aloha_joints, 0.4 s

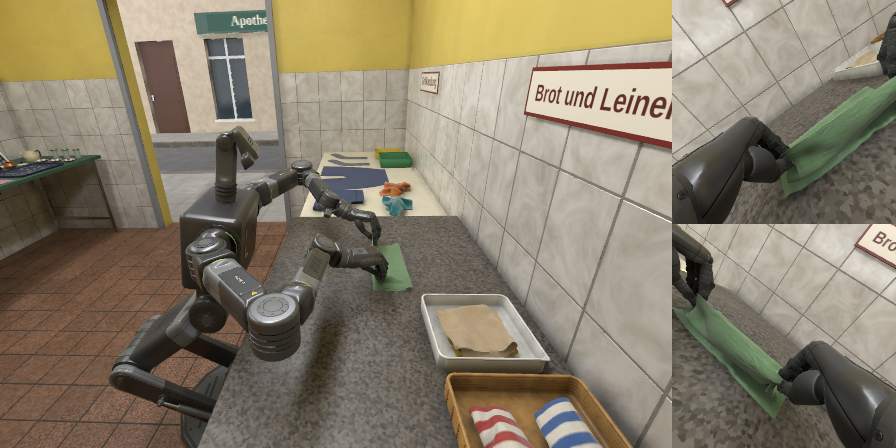R joints 100 55 -92 133 -153 61 -100, 515 -111 49, 43 19 -88, 85 25 46, 0, tips 13 47 123, 21 52 126, 3 53 126, -13 47 121, -28 49 109. L joints 110 56 -104 128 26 -51 87, 540 122 47, 41 -24 -88, -85 23 -47, 0, tips 15 -44 124, 22 -51 126, 5 -48 125, -12 -46 122, -28 -49 110. Torso joints 172. Base. Camera 378 -970 604, 2 91 -41, 100 -3 -3
[1.924, 0.978, -1.821, 2.237, 0.458, -0.883, 1.512, 0.00, 0.015, -0.044, 0.124, 0.022, -0.051, 0.126, 0.005, -0.048, 0.125, -0.012, -0.046, 0.122, -0.028, -0.049, 0.110, 1.748, 0.962, -1.603, 2.325, -2.673, 1.067, -1.740, 0.00, 0.013, 0.047, 0.123, 0.021, 0.052, 0.126, 0.003, 0.053, 0.126, -0.013, 0.047, 0.121, -0.028, 0.049, 0.109, 0.172, 0.000, 0.000, 0.000]

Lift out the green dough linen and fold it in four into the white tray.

[1.947, 0.971, -1.817, 2.224, 0.502, -0.881, 1.487, 0.00, 0.019, -0.077, 0.105, 0.018, -0.029, 0.115, 0.005, -0.039, 0.120, -0.012, -0.046, 0.122, -0.028, -0.049, 0.110, 1.771, 0.956, -1.596, 2.315, -2.633, 1.074, -1.756, 0.00, 0.020, 0.078, 0.105, 0.019, 0.031, 0.116, 0.005, 0.042, 0.120, -0.013, 0.047, 0.121, -0.028, 0.049, 0.109, 0.172, 0.000, 0.000, 0.000]
